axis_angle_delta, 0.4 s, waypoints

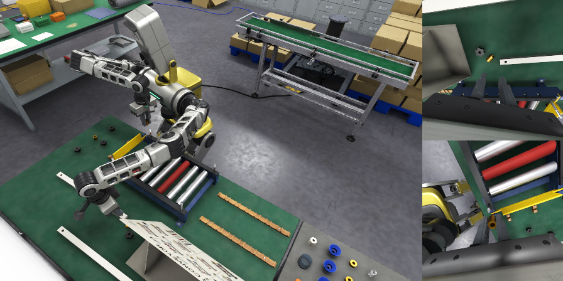R 208 42 183, 1 -1 -100, 100 3 1, 16. L 544 306 137, -25 3 -97, -13 -99 0, 27. Base. Camera 698 854 997, -54 -45 -71, -68 73 5

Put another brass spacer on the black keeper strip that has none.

right position: -1.0 0.6 0.0; rotation: 0.62 0.73 0.28 0.6; gripper: 0.0
left position: 0.1 0.2 -5.1; rotation: 0.17 0.44 -0.88 29.2
base: 0.0 0.0 0.0
